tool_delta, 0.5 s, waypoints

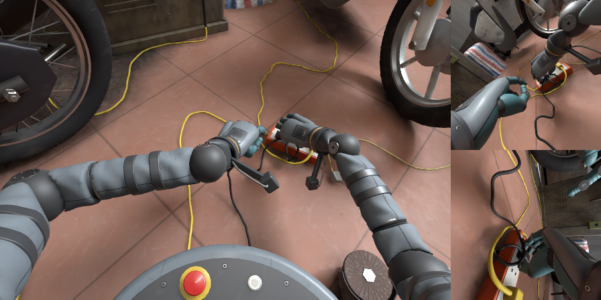R 197 584 443, 22 80 56, -88 -9 47, 24, tips 15 28 124, 21 67 125, 4 67 125, -13 67 121, -28 69 109. L 54 495 330, 12 96 24, -45 27 -85, 0, tips 32 -78 95, 29 -110 122, 5 -40 64, -10 -38 59, -22 -38 55. Camera 639, 0 83 56, 100 0 0

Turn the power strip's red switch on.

R500500501500500500493t501503500i500491501m500498500r500492500l500490500 L500500500500501500500t500500500i500501500m500500500r501500500l501500500
